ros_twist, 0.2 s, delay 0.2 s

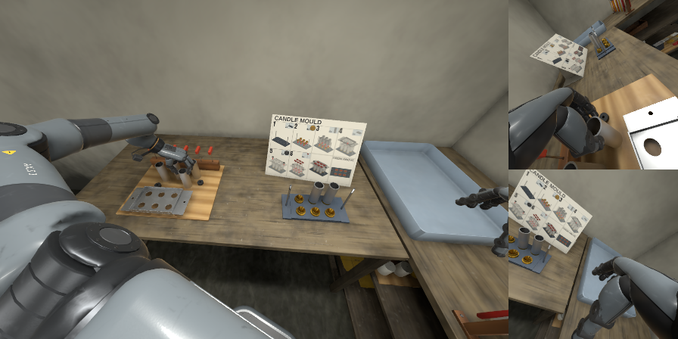R 514 -329 298, 0 -1 -100, 99 15 -1, 96, tips 17 -13 122, 29 106 123, 6 107 125, -18 107 121. L 452 565 110, -1 0 -100, -61 79 0, 32, tips 16 -22 123, 26 -71 125, 6 -70 125, -13 -40 64. Base. Head 27 45. Camera 123 37 646, 63 32 -70, 46 -89 0

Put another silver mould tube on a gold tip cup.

right_twist: {linear: {x: 0.000, y: 0.000, z: 0.000}, angular: {x: 0.00, y: 0.00, z: 0.00}}
right_gripper: {position: 0.096}
right_thumb: {thumb_x: 0.000, thumb_y: 0.000, thumb_z: 0.000}
right_index: {index_x: 0.000, index_y: 0.000, index_z: 0.000}
right_middle: {middle_x: 0.000, middle_y: 0.000, middle_z: 0.000}
right_ring: {ring_x: 0.000, ring_y: 0.000, ring_z: 0.000}
left_twist: {linear: {x: 0.034, y: -0.059, z: 0.099}, angular: {x: 0.00, y: 0.00, z: 0.06}}
left_gripper: {position: 0.017}
left_thumb: {thumb_x: 0.000, thumb_y: 0.000, thumb_z: 0.000}
left_index: {index_x: 0.000, index_y: 0.000, index_z: 0.000}
left_middle: {middle_x: 0.000, middle_y: 0.000, middle_z: 0.000}
left_ring: {ring_x: 0.000, ring_y: 0.000, ring_z: -0.007}
cmd_vel: {linear: {x: 0.000, y: 0.000}, angular: {z: 0.00}}
head: {pan: 0.00, tilt: 0.00}
